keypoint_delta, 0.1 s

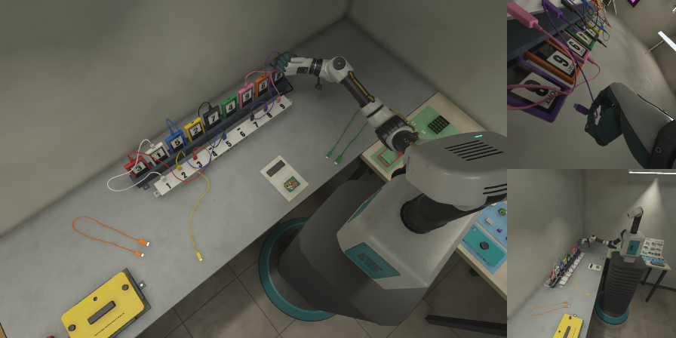R 99 924 848, -64 1 77, -77 -7 -64, 0, tips 17 38 107, 19 52 108, 7 45 63, -10 43 56, -22 41 51. Base. Camera 1143, 1 93 38, 100 -1 0

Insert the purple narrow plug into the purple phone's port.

R502508504503500503502500503t503515490i504485489m500500501r500500500l501500500 B500500500
